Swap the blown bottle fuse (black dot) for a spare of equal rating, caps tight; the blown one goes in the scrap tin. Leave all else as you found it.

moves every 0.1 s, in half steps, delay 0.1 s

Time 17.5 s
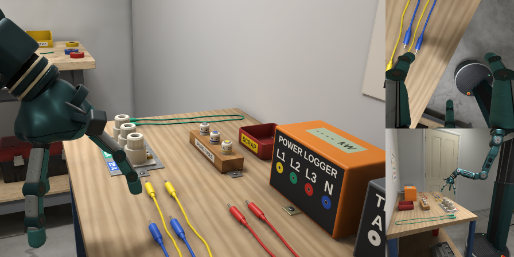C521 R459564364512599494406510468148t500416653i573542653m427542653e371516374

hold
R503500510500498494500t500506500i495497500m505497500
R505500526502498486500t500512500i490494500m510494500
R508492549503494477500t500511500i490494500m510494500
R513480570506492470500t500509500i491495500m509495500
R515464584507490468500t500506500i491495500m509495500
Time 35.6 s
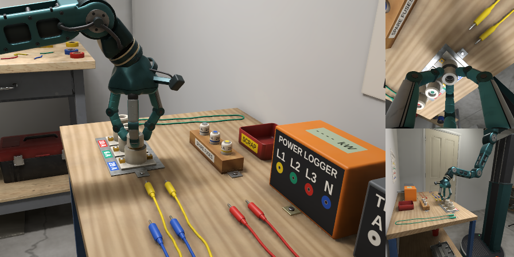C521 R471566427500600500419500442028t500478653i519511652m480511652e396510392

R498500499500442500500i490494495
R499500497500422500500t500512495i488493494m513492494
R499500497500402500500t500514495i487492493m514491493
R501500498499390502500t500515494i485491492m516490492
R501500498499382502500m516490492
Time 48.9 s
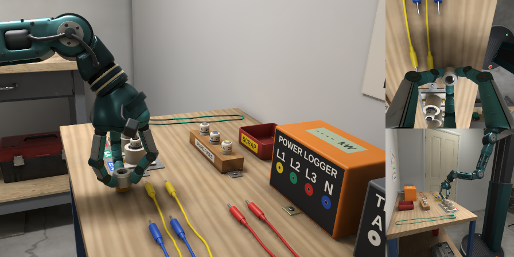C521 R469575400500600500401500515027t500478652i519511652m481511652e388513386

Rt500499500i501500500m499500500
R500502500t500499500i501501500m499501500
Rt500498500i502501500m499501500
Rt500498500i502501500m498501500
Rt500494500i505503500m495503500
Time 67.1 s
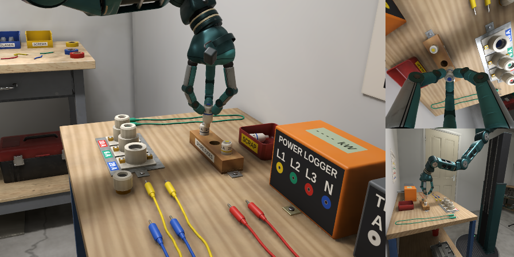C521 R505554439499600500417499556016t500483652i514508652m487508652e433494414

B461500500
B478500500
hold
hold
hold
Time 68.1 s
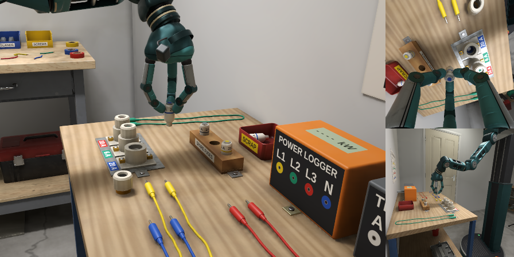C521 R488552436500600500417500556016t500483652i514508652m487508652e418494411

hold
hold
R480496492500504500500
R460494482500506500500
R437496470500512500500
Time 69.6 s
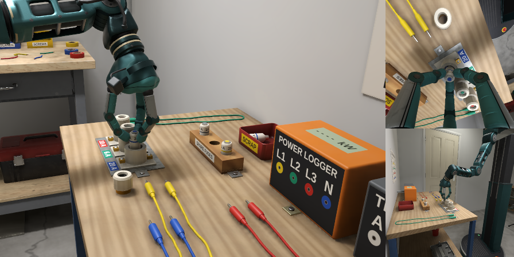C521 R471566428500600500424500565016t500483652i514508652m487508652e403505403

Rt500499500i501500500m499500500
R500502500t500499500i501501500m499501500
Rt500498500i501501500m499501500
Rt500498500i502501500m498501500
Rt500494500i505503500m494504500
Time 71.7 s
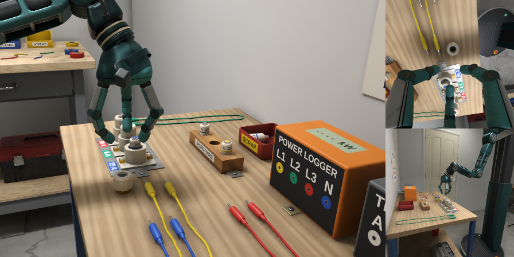C521 R470558410500600500406500535048t500467652i528516653m472516653e393511391

R496532451500472500500
R497536471500482500500
R499534487
R501520498
hold
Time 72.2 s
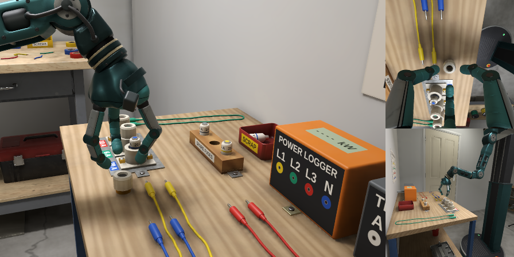C521 R469565400500600500401500515048t500467652i528516653m472516653e388513386

hold
hold
R500510500
R500522500
R500534500
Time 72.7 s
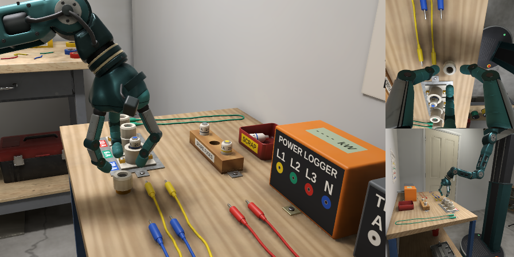C521 R469566400500600500401500516048t500467652i528516653m472516653e388513386

R500538500
R500534500
R500524500
R500512500
hold
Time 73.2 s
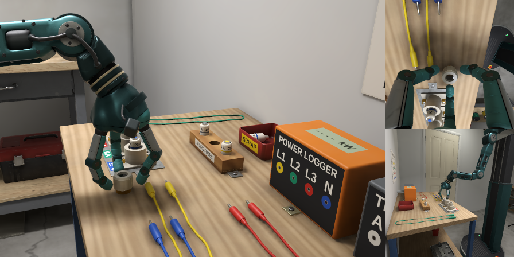C521 R469575401500600500401500516048t500467652i528516653m472516653e388513386

hold
Rt500502500i497498500m503498500
Rt500504500i495497500m505497500
Rt500504500
Rt500504500i495497500m505497500
Rt500504500i495497500m505497500
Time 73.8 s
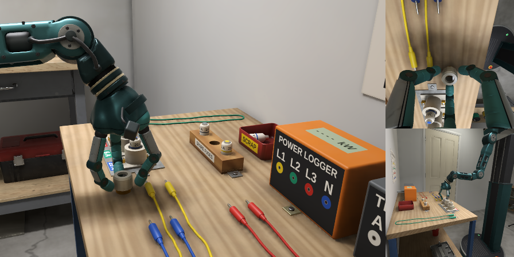C521 R469575400500600500401500516040t500471652i525514653m476514653e388513386

Rt500504500i495497500m505497500
Rt500504501i495497500m505497500
Rt500504501i498499500m505497500
Rt500501500i498499499m503498499
Rt500504497i492496496m508496496
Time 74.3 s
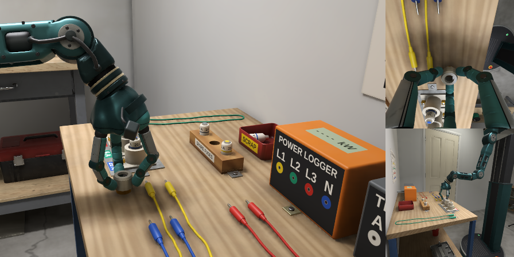C521 R469575400500600500401500516030t500476653i520512653m480511654e388513386

Rt500508495i487492493m513493493
Rt500511495i485491492m515492492
hold
hold
R500484500i486492494
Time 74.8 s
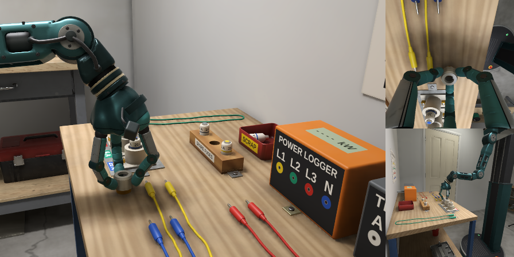C521 R469575400500600500401500516027t500476652i519511652m482511653e388513386

R500464500
R499438502
R500424506500498500500
R501426529500488500500
R504440554500476500500
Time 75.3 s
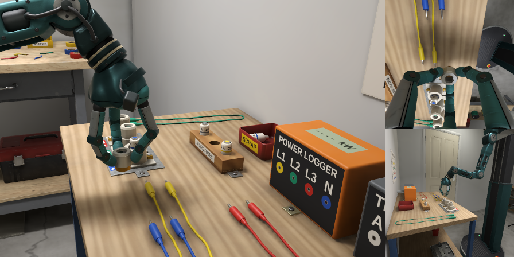C521 R469562401501600500401501515027t500476652i519511652m482511653e388513386

R507466574502468501500
R506490580502466501500
R506502580500466500500
R504504575500470500500
R504502558500476500500
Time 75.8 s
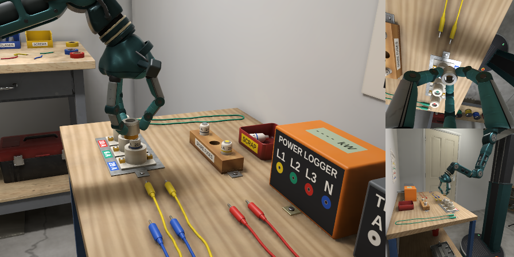C521 R471557420501600500401501487027t500476652i519511652m482511653e393512391

R502502538502484501500
R501500518
hold
hold
hold
R500500500
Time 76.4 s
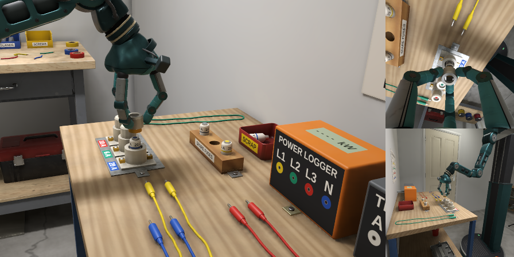C521 R471557427500600501403500477027t500476652i519511652m482511653e395510394

R500502500
R500512500500498500500
R500524500
R500530500
R500530500
R500528500
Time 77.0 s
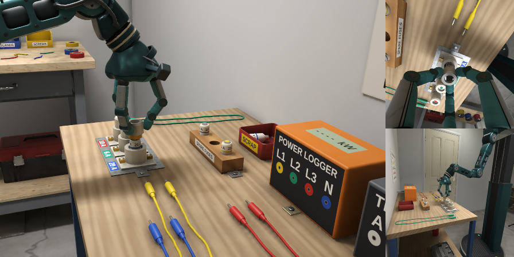C521 R471561427500600501403500476027t500476652i519511652m482511653e395510394

R500524500498504499500
R500514500498516499500
R502504501500534500500
R500504500500558500500
R500504500500578500500
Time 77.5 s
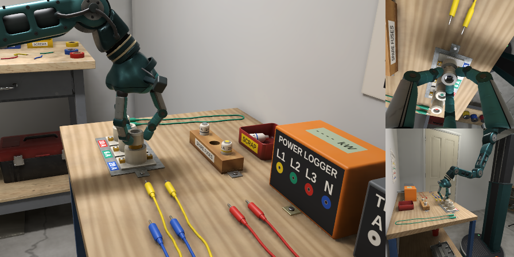C521 R471566427500600500401500488027t500477652i519511652m482511652e395510395

R500504500500598500500
R500504500500610500500
R502502501500618500500
R502502501499620502500
R502504501499620502500
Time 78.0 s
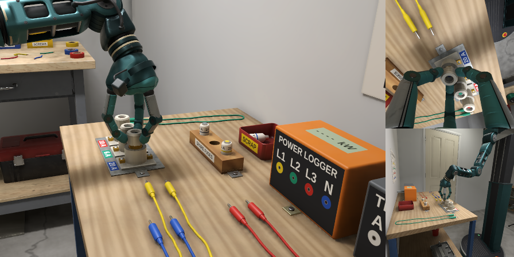C521 R471566428501600501425500566027t500477652i519511652m482511652e402506403

R502502501499620502500
R500502500502618501500
R500502500503618499500
R501502498503618499500
R501502498504618502500
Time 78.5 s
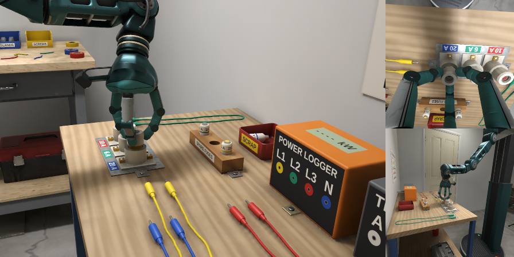C521 R472566428502600501519498598027t500476652i519511652m482510652e419493411

R501502498504618502500
R501502498504618502500
R501502498504618502500i487491493
R501502498506620502500
R501502498505618504500i487491493
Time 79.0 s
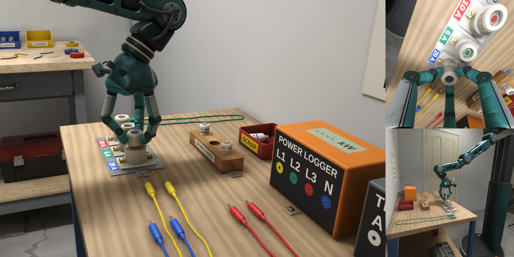C521 R472566427503600500594497533027t500477652i519511652m482511652e431482408

R500502500503618503500i487491493
R500502500503618503500i486491493
R500502500501618503500
R500502500502620501500i487491493
R500502500502620501500i487491493
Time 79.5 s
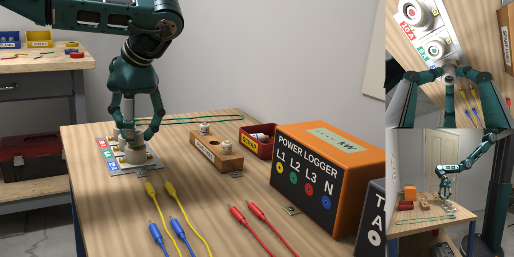C521 R472566427501600499577499436027t500477652i519511652m482511652e423494397

R500502500503618499500i487491493
R500502500501618498500i487491493
R498502499501618498500i487491493
R498502499501616498500i487491493
R500502500501608498500i487491493
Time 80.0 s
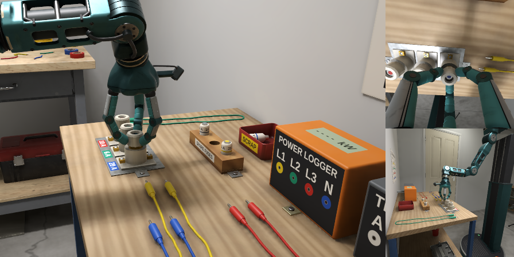C521 R471566427499600499483499401027t500476652i519511652m482511652e406507392

R500502500501594498500i487491493
R500502500499572497500i487491493
R500502500499550497500i487491493
R502502501499526497500i487491493
R502500501501510498500i487491493
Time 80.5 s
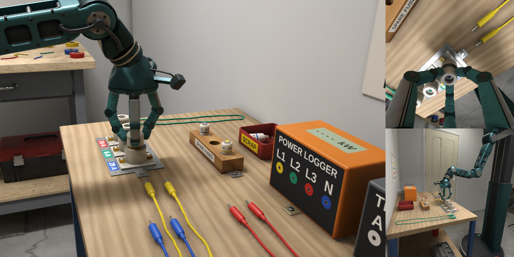C521 R471566427500600500421500438027t500476652i519511652m482511652e396510392

Ri487491493
Ri487491493
Rt500507497i490493495m511494495
Rt500502499i497498499m504498499
Rt500499500i501500500m499500500
Rt500499500
R500502500t500498500i501501500m499501500
R500502500t500498500i502501500m498501500
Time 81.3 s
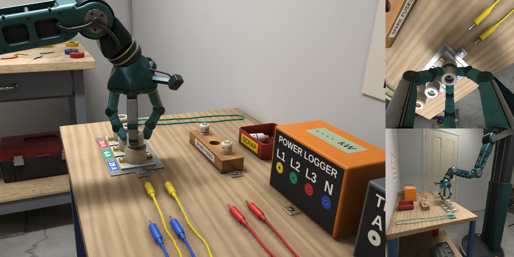C521 R471566427500600501419501442031t500475652i520512652m480512653e396511392

Rt500495500i505503500m495503500
Ri505503500m494503499
Rt500498501
Rm498501500
R500498500500498500500
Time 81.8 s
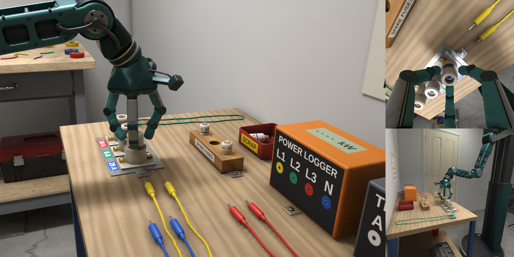C521 R471567427501600500419501442042t500470652i525515652m474515652e395511392

R500494500500484500500
R500492500500466500500
R501494498499442502500
R501498498499422502500
R503498499500402500500
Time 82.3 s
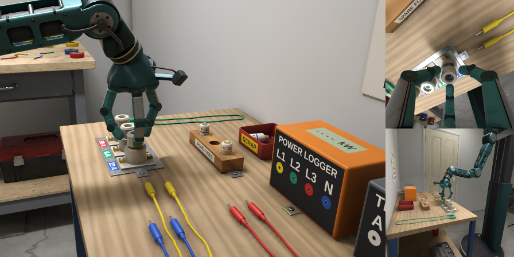C521 R471565427500600500439500420042t500471653i526515652m474515653e397510391

R503500499500390500500
R504500500500384500500
R502500501500382500500
R502498501500382500500
R502498501500382500500
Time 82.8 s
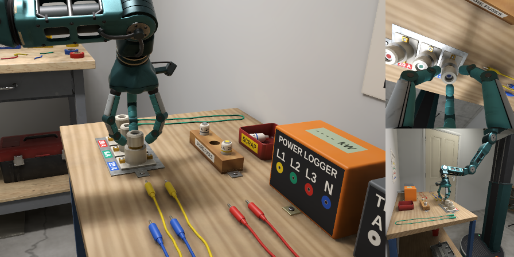C521 R471566427500600500532499405042t500471653i526515652m474515653e412503393

R502498501500382500500
R501500503501384498500
R499500502501382498500
R499500502498382499500
R498498504498384499500
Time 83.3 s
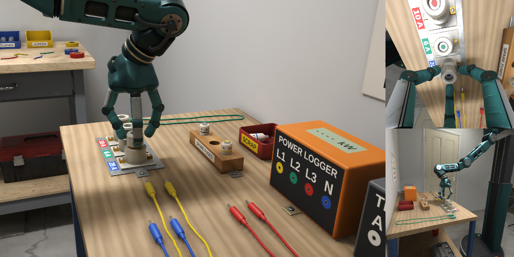C521 R472565427502600501598498480042t500471653i526515652m474515653e428489401

R498498504498382499500
R497500501498382499500
R499500502498382499500
R497500501498382499500
R497500501497382501500
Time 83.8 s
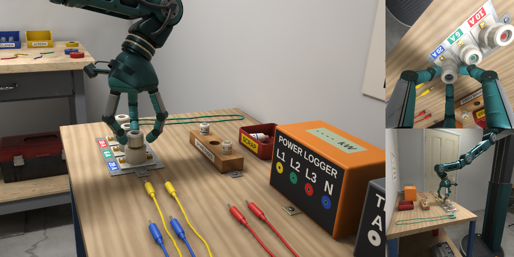C521 R472565428501600501567498574042t500471653i526515652m474515653e429483411

R498502499496384500500
R498500499498384499500
R496502498498382499500
R496500498498382499500
R498500499498382499500
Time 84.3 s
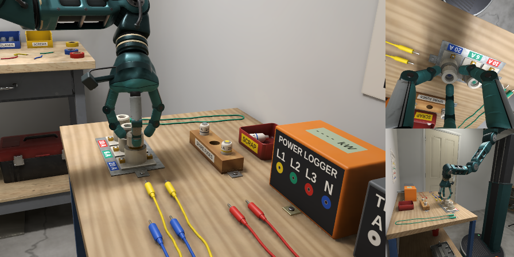C521 R471565428500600501470499595042t500471653i526515652m474515653e413498409

R499500497498384499500
R499500497500384500500
R499500497500384500500
R499500497501394498500
R499502497501408498500
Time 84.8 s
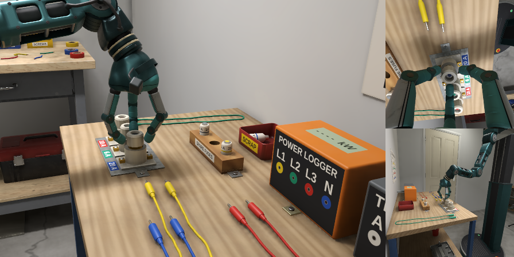C521 R471565428499600500403500523042t500471653i526515652m474515653e398508399

R501504498501430498500
R503506499500450500500
R501504498500474500500
R500502500500490500500
hold
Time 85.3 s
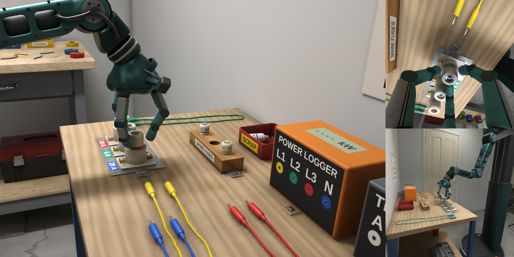C521 R471566427500600500403500477042t500471653i526515652m474515653e395510394

Rt500504500i498499500m503498500
Rt500506500i496497500m505497500
Rt500506500
Rt500506500i496497500m505497500
Rt500501500i496497500m505497500
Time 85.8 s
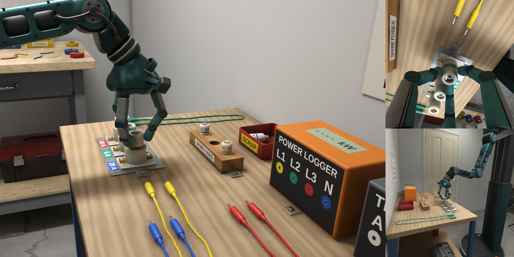C521 R471566427500600500403500477033t500476653i522513653m478512653e395511394

Rt500500499i496497500m505497500
Rt500503499i499499500m502499499
Rt500509497i494496497m507496496
Rt500514495i488493494m513492493
Rt500516493i484490491m517490491
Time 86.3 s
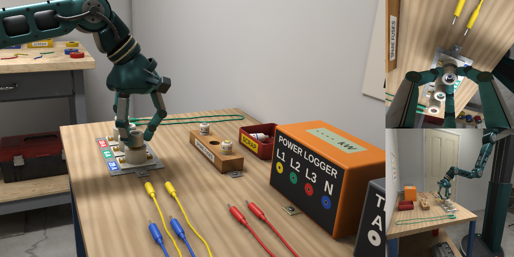C521 R471566427500600500403500477029t500477653i520512653m481511653e395510394

R498500499500502500500
R498500499500516500500t500511496i489493495m512493495
R498500499500534500500i490494495
R498500499500558500500t500512495i488493494m513492493
R498500499500578500500t500514494i486492493m515491492
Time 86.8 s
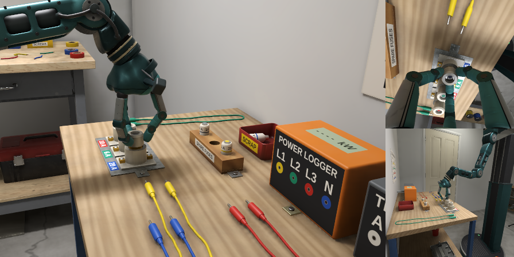C521 R471566427500600501400500493028t500478653i519511652m481511653e395510395

R497502501499598502500t500515493i485491492m516490491
R497500501499610502500i485491492m516490491
R499500502499616502500
R499500502499618502500m516490492
R499500502500618500500
